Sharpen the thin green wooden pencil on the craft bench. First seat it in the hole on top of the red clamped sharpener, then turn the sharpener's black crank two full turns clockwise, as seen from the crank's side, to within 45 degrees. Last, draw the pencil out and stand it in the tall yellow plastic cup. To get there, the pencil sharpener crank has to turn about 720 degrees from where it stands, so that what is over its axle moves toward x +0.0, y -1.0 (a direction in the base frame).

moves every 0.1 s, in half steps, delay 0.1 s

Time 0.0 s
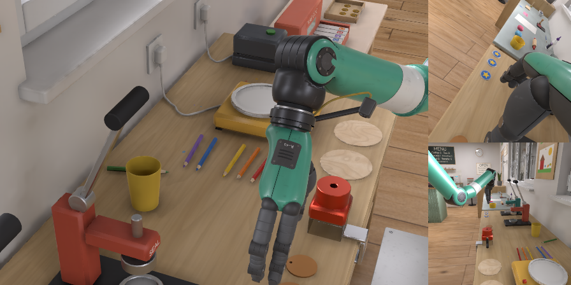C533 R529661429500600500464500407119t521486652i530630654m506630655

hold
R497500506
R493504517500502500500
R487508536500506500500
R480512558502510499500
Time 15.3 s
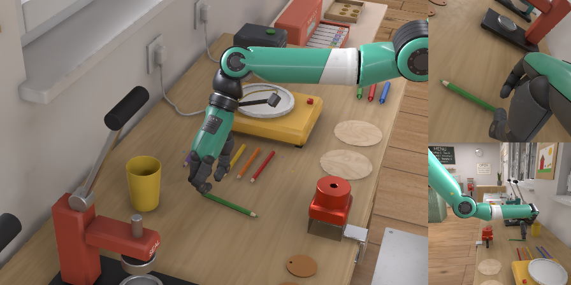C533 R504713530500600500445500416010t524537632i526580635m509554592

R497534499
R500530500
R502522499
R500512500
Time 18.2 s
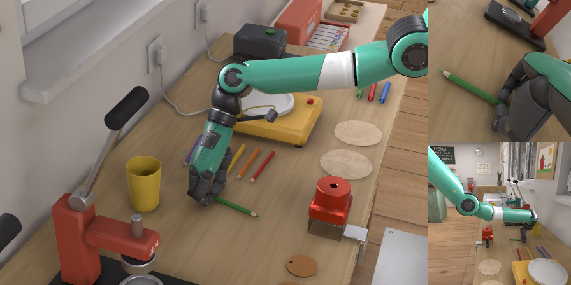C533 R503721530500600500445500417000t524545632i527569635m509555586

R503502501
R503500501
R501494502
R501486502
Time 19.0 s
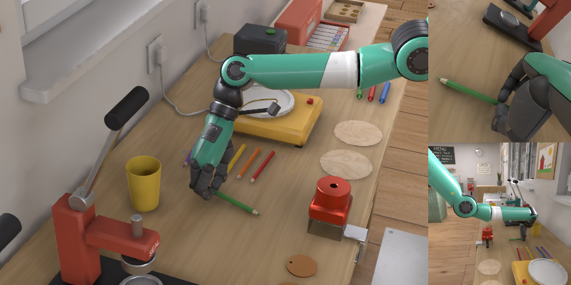C533 R503716530499600501445500417000t524545633i528569635m509554584

R522430491519510515500t500505498m500501497
R529422487523512518500i501494497
R540418482526512520500m500500498
R548416480528512519500
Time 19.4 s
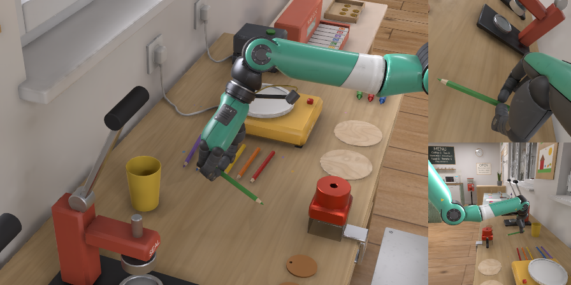C533 R508698529486597518437506422000t524546633i527569636m509556580

R555418476528514519500
R559420474526514520500
R565422473527512518500
R568426474527514518500
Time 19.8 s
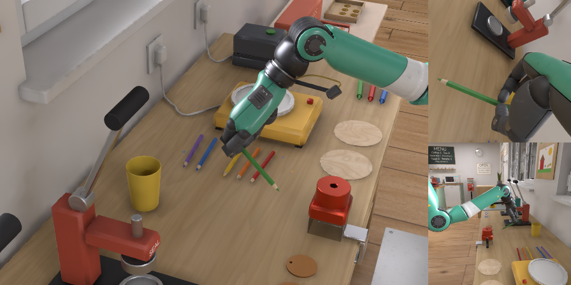C533 R520679524475589539429510431000t524546633i527569636m509556579

R571432472528514519500
R573436471528514519500
R573442471528514519500
R573450471528514519500
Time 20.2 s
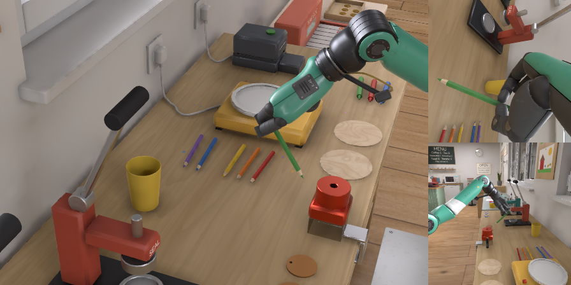C533 R534665520468576556421511439000t524546633i527569636m509556579

R571460472528514519500
R567470472528514519500
R563480474528514519500
R555490476528514519500
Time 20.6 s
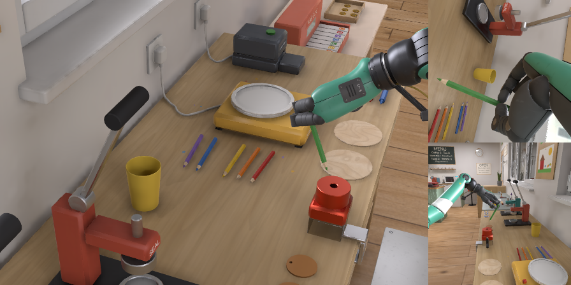C533 R549655515464558573414510450000t524546633i527569636m509556579

R548502480528514519500
R538514483529514521500
R528522485528512519500
R520528490523512515500
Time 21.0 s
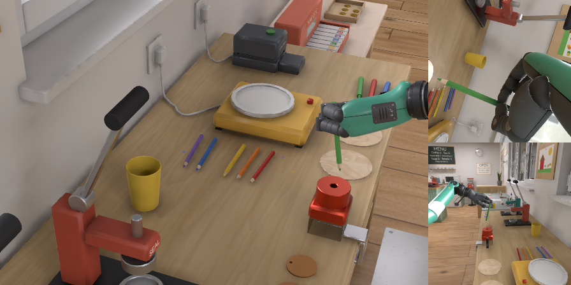C533 R560654511465536587408504461000t524546633i527569636m509556579

R512526494517510511500
R505518497511504508500
R502510499506502503500
hold
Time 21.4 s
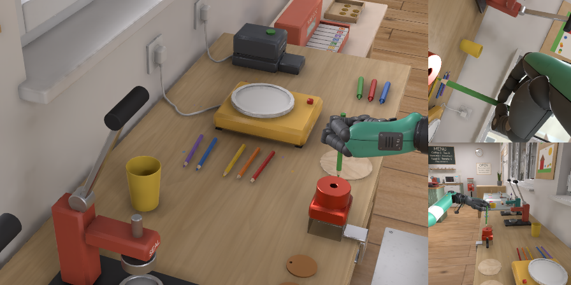C533 R563659509468519593405500467000t524546633i527569636m509556579

hold
hold
R499502498
R497504499
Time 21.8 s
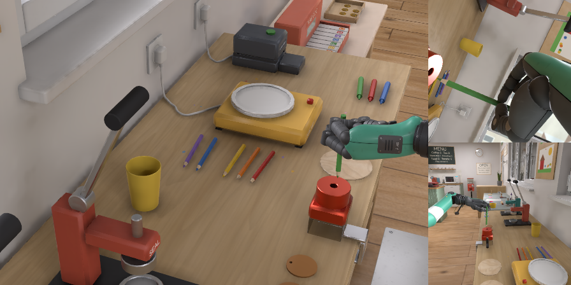C533 R563659509468519593405500468000t524546633i527569636m509556579

R496508500
R495510498
R496512497
R497514499
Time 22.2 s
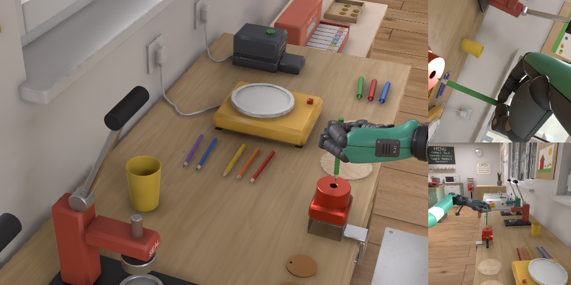C533 R562661509468519593405500468000t524546633i527569636m509556579

R499514498
R500516500
R500518500
R500518500
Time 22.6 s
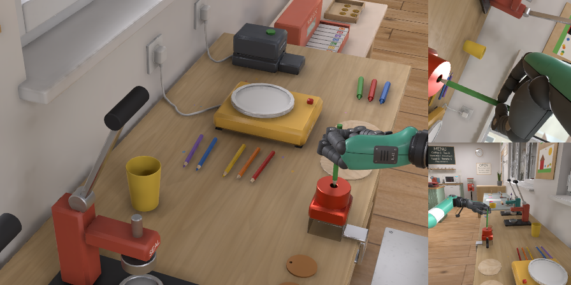C533 R562665509468519593405500468000t524546633i527569636m509556579

R500520500
R500526500
R502526499499500503500
R504524498500500504500
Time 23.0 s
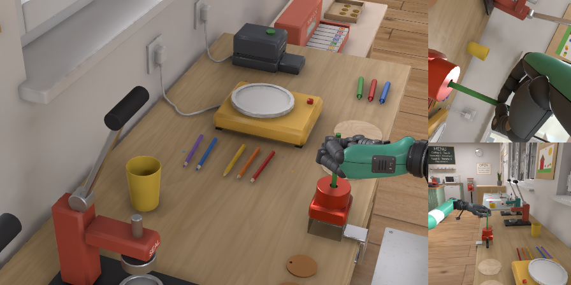C533 R562670509468519593405499468000t524546633i527569636m509556579

R505520497502500504500t501504499i502493496
R505516497503500505500
R504510500
R503506501501500502500
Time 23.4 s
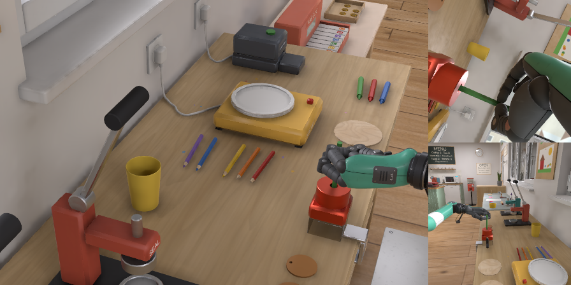C533 R563674508468516593405496468000t524545633i528568635m509556579

hold
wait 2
Rt501502499i500497498
Rt500501500i500499500
Rt500499500i500501500
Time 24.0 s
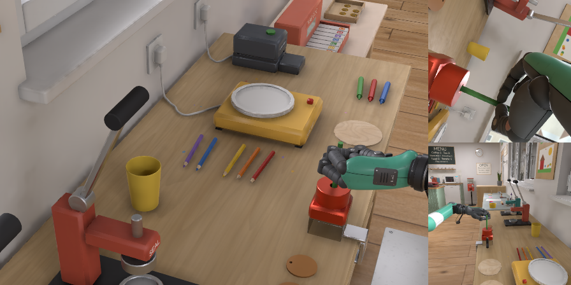C533 R564674508468516593405496468000t524545633i528568635m509556579

Rt500498500i500502500
R500500500t500497500i500503500
Rt500496500i500505500m500500501
Rt500493500i499509500m500499507
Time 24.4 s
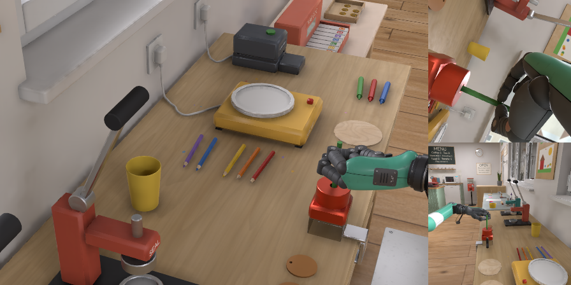C533 R564674508468516593405496468001t524542634i528572636m509556579

Rt500496500i498507500m500498509
Rm500499509
Rm500500507
R500496500t500496500i499504500
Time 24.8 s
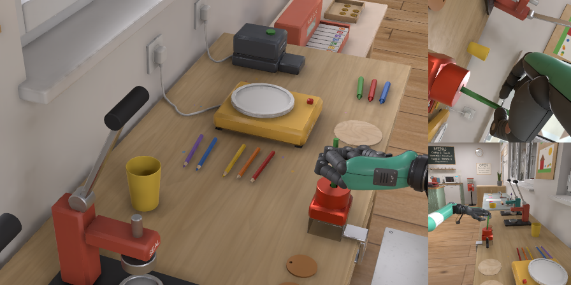C533 R564674508468516593405496468008t524538634i526579636m509554590

R501490497t501490500i499509500m500501503
R502478495i499509499
R503462492t500494500
R503454492
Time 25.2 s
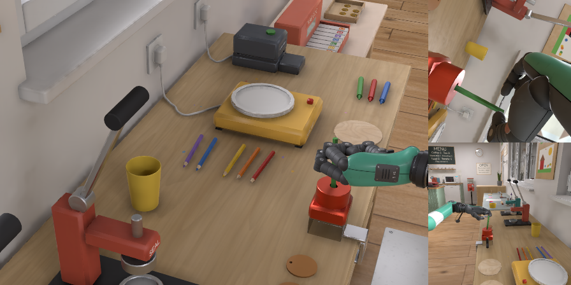C533 R564669507468516593405496468022t524529633i525588635m509555593

R503452492
R503458492
R502472495501500502500
R501486497
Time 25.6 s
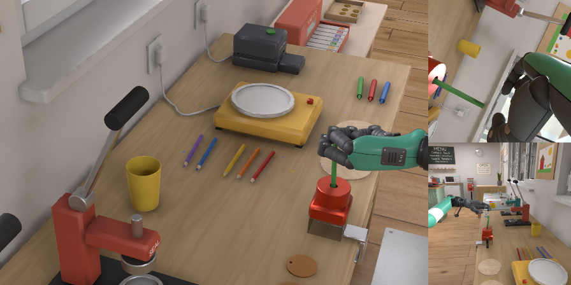C533 R564661506468516593405496468023t524528633i525588635m509555593

hold
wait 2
Rt500499501i500502503m500500501
Rt501493509i500510512m499501514
Rt501478519i501525519m498516541
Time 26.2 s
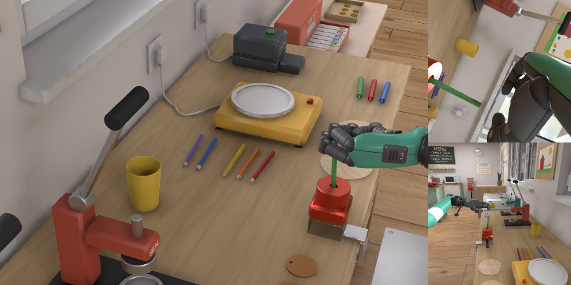C533 R565660506468516593405496468024t524528634i525589636m509555593

Rt501466517i504534514m499553556
Rt498467508i508527505m501569544
Rt497480500i507513500m502551518
Ri505505500m502529502
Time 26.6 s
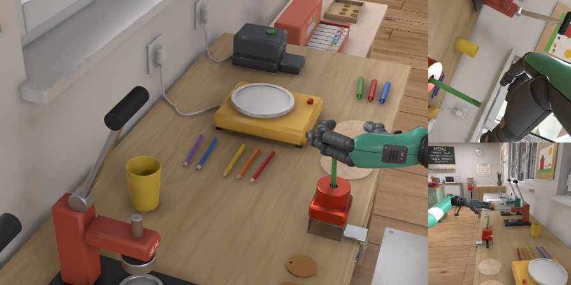C533 R565660506468516593405496468098t524495653i529625654m507601653

hold
Rt499499500
hold
R501498502497500499500t499505501i500494501m500494500
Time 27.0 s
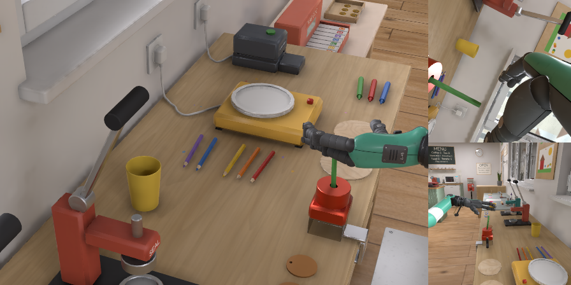C533 R565660506468516593405496468119t522486652i534629654m509630655

R503496505494500497500t500511502i500489501m500488500
R506492515489500492500t500514501i500489500m500488500
R507490526483500489500t500511501m500488500
R508488534477500485500t500507500i500494499m500488500
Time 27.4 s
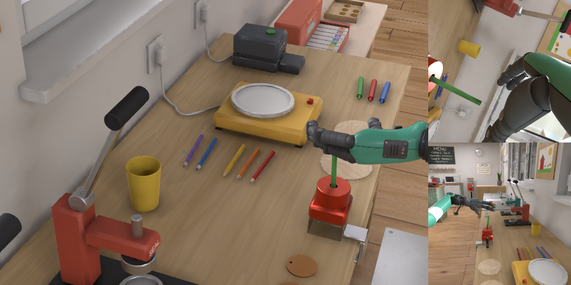C533 R565659508468523592405498468100t521497653i534616655m509618655

R509490538473500482500i500491500m500495500
R504490538468500483500t500502498i500496500m500495500
R502494539467500483500t500506499i500496500
R501498538468500485500t500504500
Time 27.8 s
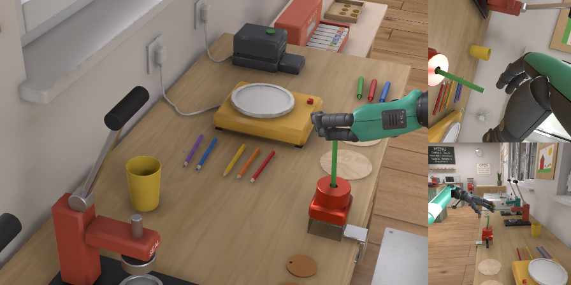C533 R567658515472544585405503468086t521503653i534609655m509610655

R499502537468500485500t500504500
R498504535468500485500t500505500i500498500m500496500
R497506533467500488500t500501500i500499500m500499500
R494508532465500489500t500505500i500498500m500498500
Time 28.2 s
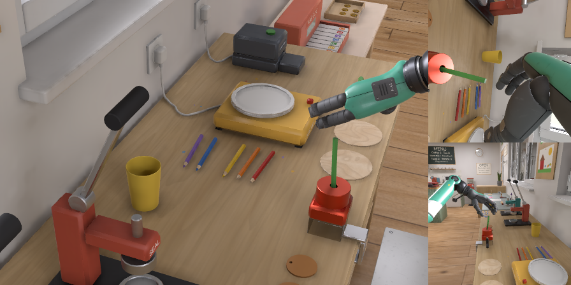C533 R567660523478567571406506466077t521509653i534607655m509606655

R493512531465500489500t500499500i500500499m500502500
R492514529466502491500i500501500
R491514527465502493500i500501500
R490518528465500493500
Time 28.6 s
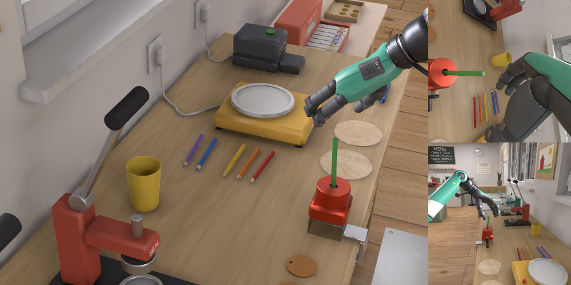C533 R566663529485585551406504465076t521510653i534606654m509606655

R490520528465500493500
R490520523463502494500
R490522523464502496500
R489524522464502496500
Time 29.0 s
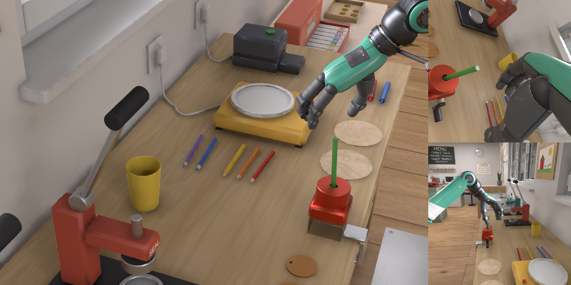C533 R564668534490597522406498465077t521510653i534607655m509607655

R488526520463504499500
R488526520463504499500
R490528519465504498500
R487530518464504500500
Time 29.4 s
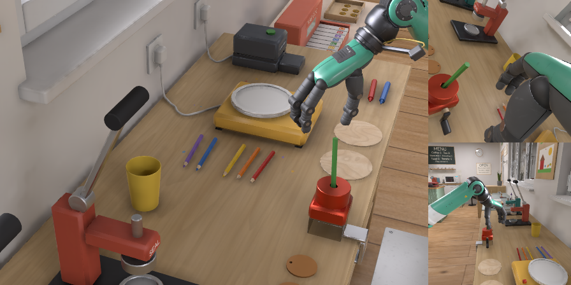C533 R561674537492600494405491469077t521509653i534607655m509607655

R488530515464504500500
R489532513465506502500
R488532511465506502500
R489534510465506502500
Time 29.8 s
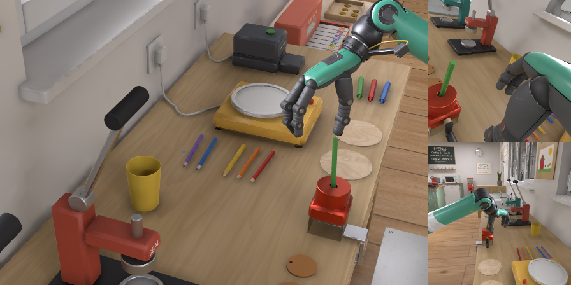C533 R558681539491594467404482476077t521509653i534607655m509607655

R489534510466508504500
R491536505464508505500
R490536503464508505500
R490536503467510506500
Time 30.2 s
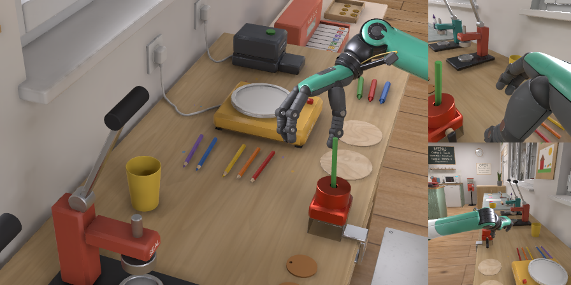C533 R556688540486581443404474487077t521509653i534607655m509607655

R491536500467510506500
R491536496467510506500
R492536493467512506500
R494536489468512508500
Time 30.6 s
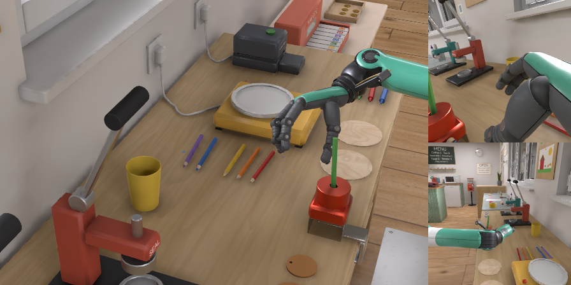C533 R553694539479565427405469500077t521509653i534607655m509607655

R498536488472510508500
R502536486479508504500
R505534484486506503500
R506526486492504502500
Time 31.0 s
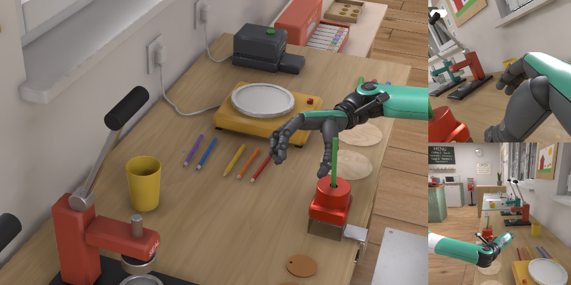C533 R552702536470547417407466514077t521509653i534607655m509607655

R506518490
R504510495
hold
hold
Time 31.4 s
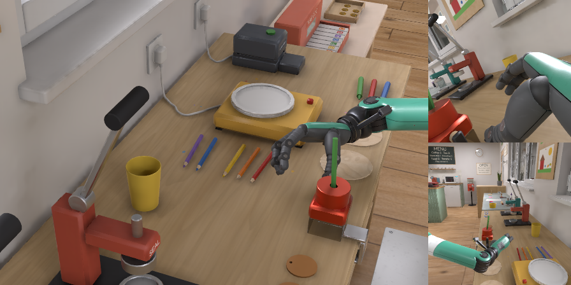C533 R553706534468544416408466517077t521509653i534607655m509607655

hold
R502504499
R505510497
R512516494
R520520492
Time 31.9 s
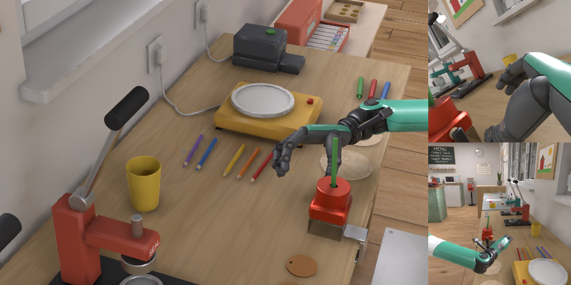C533 R554707533468544416408466517077t521509653i534607655m509607655

R530518489
R537512485
R543502482
R541490483
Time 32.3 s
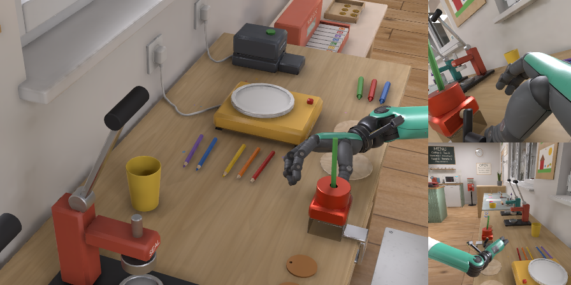C533 R563710530468544416408466517077t521510653i534607655m509607655

R537478485
R532468488
R522462491
R512458494t501499500
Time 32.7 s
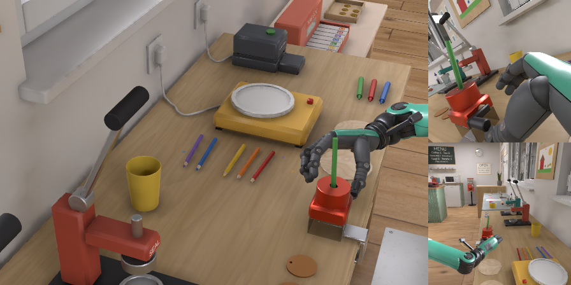C533 R569705528468545416408466517077t521509653i534607655m509607655

R504454498
R493454504
R481458507
R472462510
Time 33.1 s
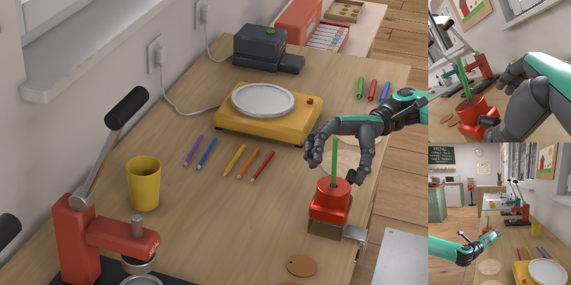C533 R568694528468544416408466517079t522508653i534607655m509607655

R466472513
R461482516t500501500
R457494518
R456506516t500502500
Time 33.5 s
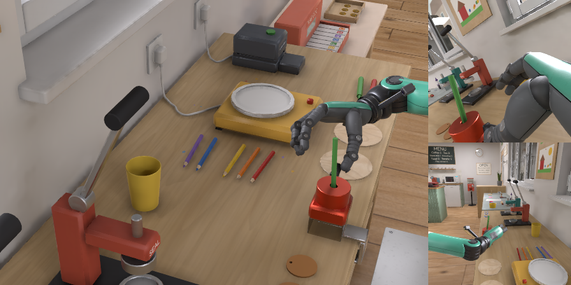C533 R560690531468544416407466517078t522508653i534607655m509607655

R461516516
R464526514t499502500
R474536511
R481542507
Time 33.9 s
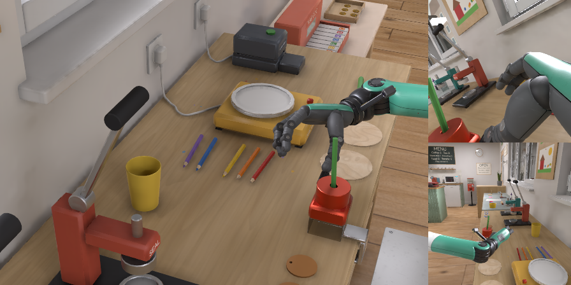C533 R552696534469544416408466517077t522510653i534607655m509607655

R493544504
R504544498t499500500
R515542494t499499500
R524536490
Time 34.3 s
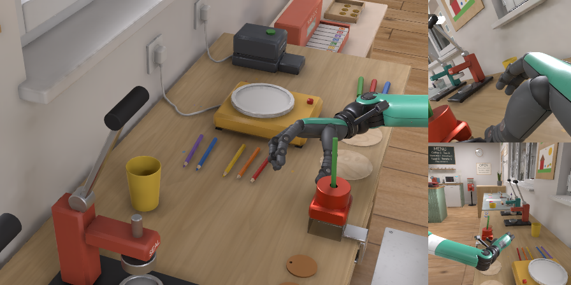C533 R553706534468544416408466517076t521511653i534607655m509607655

R528526490
R528516490t500498500
R522508491
R514504493
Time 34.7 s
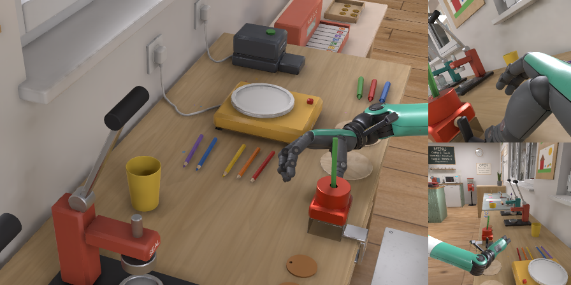C533 R558710532468544416408466517077t521510653i534607655m509607655

R507502496
hold
hold
hold
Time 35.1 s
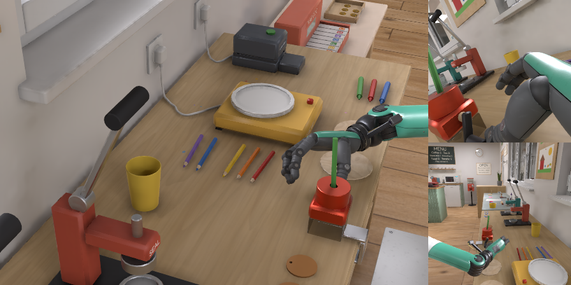C533 R559710531468544416408466517077t521510653i534607655m509607655

R504500498
R510502497t501498500
R520502492
R529498487
R536490486
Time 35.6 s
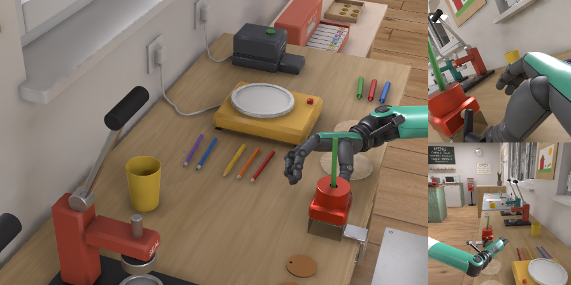C533 R562710530468544416408466517078t521509653i534607655m509607655

R534480487
R528470488
R522462491
R513458495t501500499
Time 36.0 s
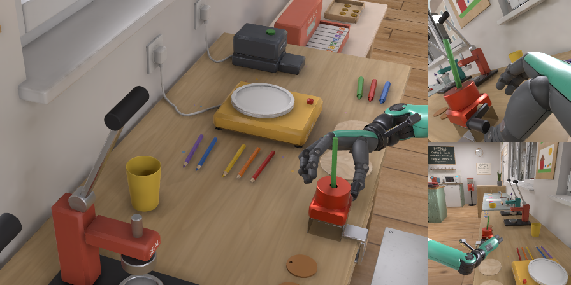C533 R569705527468544416408466517079t521508653i534607655m509607655

R504456498
R492456502t501501500
R483458506
R472464512t500502501
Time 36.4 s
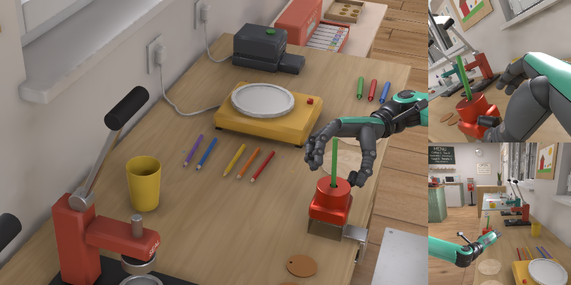C533 R570697527468545416408466517079t522507653i534607655m509607655

R466472513
R461482516t500503500
R459492517
R459504517
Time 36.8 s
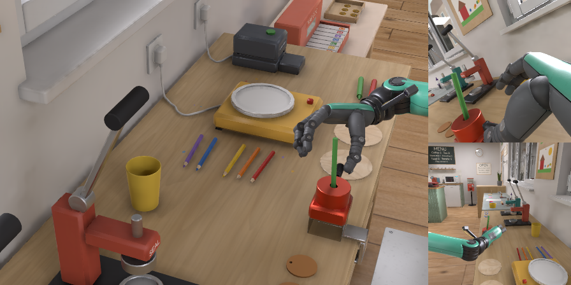C533 R563690530468544416407466517078t522509653i534607655m509607655

R460512514t499501500
R464524514
R472532512
R481538507t499500500
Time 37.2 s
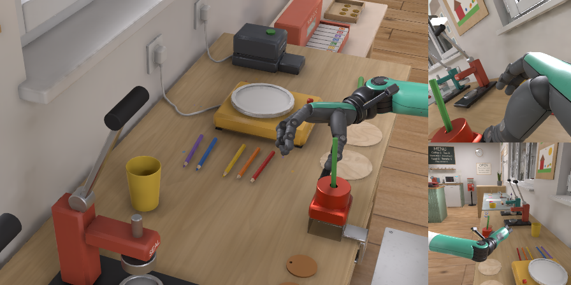C533 R553694534469544416407466517077t522510653i534607655m509607655

R488542504
R500544500t499499500
R512542496
R519534493
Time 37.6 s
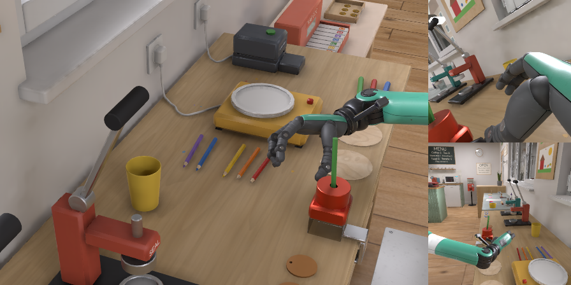C533 R551702534468544416408466517076t521510653i534607655m509607655

R520526492
R519516493t500499500
R513508495
Rt500498500
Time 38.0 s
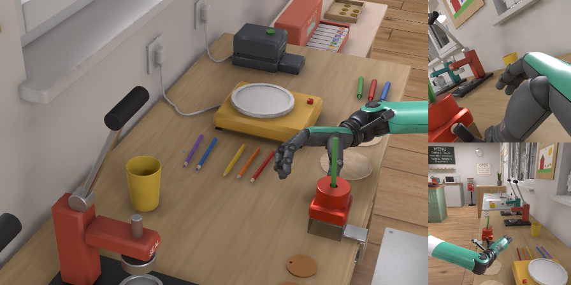C533 R556708533468544416408466517077t521510653i534607655m509607655

hold
R500500500
hold
hold
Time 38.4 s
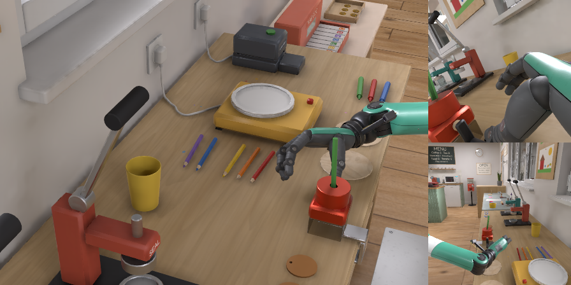C533 R556709533468544416408466517077t521509653i534607655m509607655

R500496504
R499488512
R498474519504498498500
R499460521510498497500t500501500
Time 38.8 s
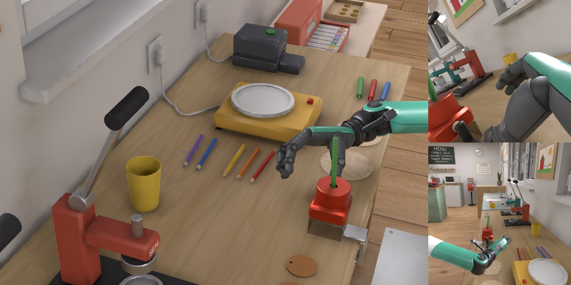C533 R556707534468544416407466517078t521508653i534607655m509607655

R502440517516498496500
R505424509523498493500t500503500i500497500m500497500
R507416496529498492500t500508500i500492500m500492500
R510414484531496491500t500512500i500488500m500488500
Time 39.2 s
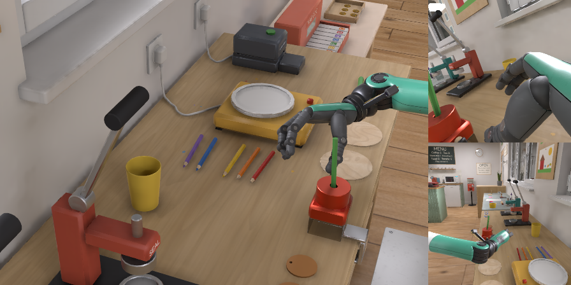C533 R557695538471555422406468512077t521510653i534606655m509606655

R511416478533496490500t500511500i500488500m500488500
R513420473533496490500t500510500i500488500m500488500
R513426469533496490500t500509500i500488500m500488500
R513434464533494490500t500509500i500495500m500495500
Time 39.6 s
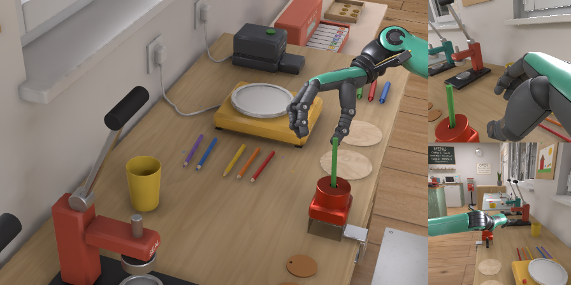C533 R560678534478576438403474502049t521522653i534591655m509592655

R513442460533494490500t500509500i500495500m500494500
R512448458533496490500t500506499i500495499m500495499
R509458457534496492500t499500500i500498500m500498500
R507466456534496492500t500503499i500498499m500498499
